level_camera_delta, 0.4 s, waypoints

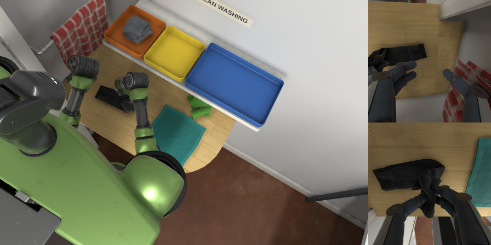R -147 1159 568, 0 100 0, 91 0 -42, 0, tips 0 -7 141, 12 9 145, -12 9 145. L -331 1063 624, -3 98 20, -81 -15 57, 52, tips 0 35 145, 12 -34 147, -12 -34 147. Base. Camera 1284, 11 93 36, 99 -11 0

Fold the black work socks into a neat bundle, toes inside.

R467525522500492500500t500520489i500481491m500482491 L500500500t500500500i500500500m500500500 B500500500
